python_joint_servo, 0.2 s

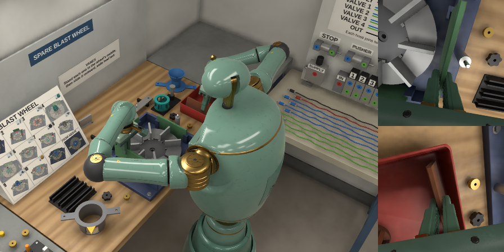R joints 70 97 -86 125 117 -68 47, 312 -377 48, 4 34 -94, 11 93 35, 8. L joints 96 32 -90 111 123 -109 -74, 431 107 125, 0 0 -100, 12 99 0, 8. Torso joints 335. Base. Camera -313 1114 1438, 31 -66 -69, -88 -47 5
right.servo_j([1.222, 1.699, -1.505, 2.179, 2.040, -1.193, 0.819])
right.gripper.move(0.008)
left.servo_j([1.670, 0.560, -1.578, 1.929, 2.153, -1.899, -1.288])
left.gripper.move(0.008)
torso.move(0.335)
base.move(0.000, 0.000, 0.000)

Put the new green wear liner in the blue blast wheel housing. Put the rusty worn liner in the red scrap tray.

right.servo_j([1.216, 1.697, -1.511, 2.176, 2.033, -1.174, 0.806])
right.gripper.move(0.000)
left.servo_j([1.675, 0.559, -1.578, 1.927, 2.164, -1.903, -1.287])
left.gripper.move(0.000)
